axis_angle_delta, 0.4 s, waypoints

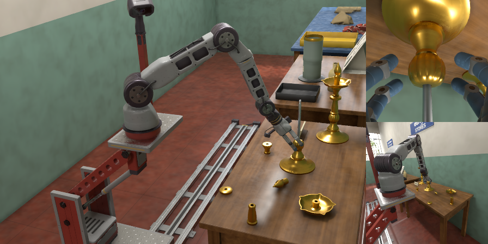R 803 373 872, 49 30 -81, -53 85 0, 69, tips 18 -43 146, 18 42 146, -18 40 146, -18 -41 146. Base. Camera 1136 -1491 1844, -40 82 -41, 91 41 -7

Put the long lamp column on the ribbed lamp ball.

position: -4.8 -5.7 2.2; rotation: 0.15 0.06 -0.99 3.0; gripper: 7.0; thumb: 0.0 0.0 0.1; index: 0.0 0.2 0.0; middle: 0.0 0.3 0.1; ring: 0.0 -0.2 0.1
base: 0.0 0.0 0.0
